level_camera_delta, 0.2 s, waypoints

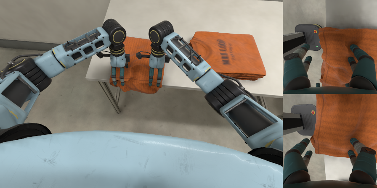R 67 551 348, -1 99 -17, 10 17 98, 100, tips 19 -58 131, 19 58 131, -19 58 131, -19 -57 131. L -101 549 352, -2 99 -16, 10 16 98, 100, tips 19 58 131, 19 -58 131, -19 -58 131, -19 59 130. Base. Head 6 66. Camera 1389, 0 91 40, 100 0 0

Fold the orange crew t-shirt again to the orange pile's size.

R501499499500500500501t500500500m500500500r500500500 L500500497500500500501t500499501i500499500m500499500r500500500 B500500500 E500500
